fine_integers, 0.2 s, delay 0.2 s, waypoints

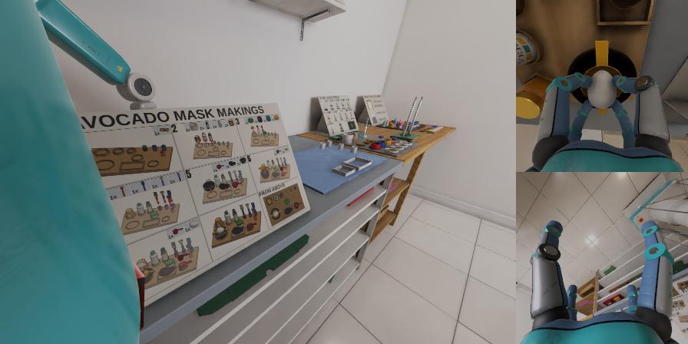R 412 -388 345, 0 0 -100, 1 100 0, 126, tips 0 -73 123, 72 0 123, 0 72 123, -72 0 123. L 222 655 88, 3 -4 -100, 80 -60 4, 41, tips 0 27 122, 26 0 122, 0 -28 122, -28 0 122. Base. Head 50 25. Camera 136 71 293, 58 69 -42, 76 -64 0
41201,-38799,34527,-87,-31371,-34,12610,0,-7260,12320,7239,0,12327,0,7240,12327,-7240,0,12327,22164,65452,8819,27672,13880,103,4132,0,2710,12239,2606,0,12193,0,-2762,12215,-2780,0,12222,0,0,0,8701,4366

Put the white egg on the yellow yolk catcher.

41243,-38814,34508,1,-31406,1,12610,0,-7253,12323,7235,0,12329,0,7235,12329,-7235,0,12329,22171,65554,8296,27681,13892,119,2736,0,2071,12013,1627,200,11822,0,-1857,11916,-1779,200,11844,-92,2,-4,8694,4366
